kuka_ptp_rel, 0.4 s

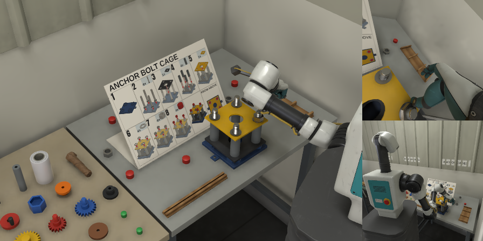R joints 12 14 97 -25 -104 77, 414 -414 149, 0 0 -100, 6 -100 0, 69, tips 21 8 125, 24 92 126, 6 92 125, -10 40 66, -21 39 60. Torso joints 456. Base. Camera -44 847 1237, 40 -64 -66, -85 -52 -2

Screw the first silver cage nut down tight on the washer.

PTP_REL {A1 2.20, A2 -5.30, A3 -2.19, A4 -5.45, A5 0.48, A6 -1.02}
GRIP(76.6)
SET_thumb({thumb_x -5.2, thumb_y -3.7, thumb_z -1.1})
SET_base({forward -0.4, left -0.1, turn_left -0.02})
